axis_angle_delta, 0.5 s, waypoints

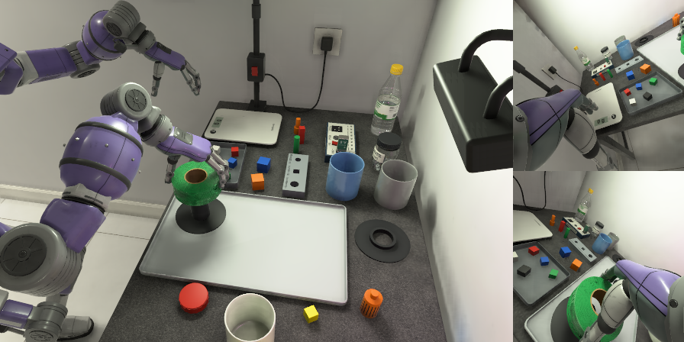R 595 -37 119, 0 0 -100, 100 0 0, 96, tips 15 -15 122, 21 107 124, 4 103 126, -13 99 122. L 527 299 151, 0 0 -100, -100 0 0, 96, tips 15 12 123, 21 -106 124, 4 -106 125, -13 -107 122. Base. Camera 672 -643 649, 7 76 -65, 100 -9 0

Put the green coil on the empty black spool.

right position: -0.2 0.1 -2.5; rotation: -0.65 0.76 0.02 1.2; gripper: 9.0; thumb: 0.0 3.7 0.5; index: -0.1 -2.0 0.5; middle: 0.1 -1.2 0.0; ring: 0.0 -0.4 0.1
left position: 0.0 0.0 0.0
base: 0.0 0.0 0.0
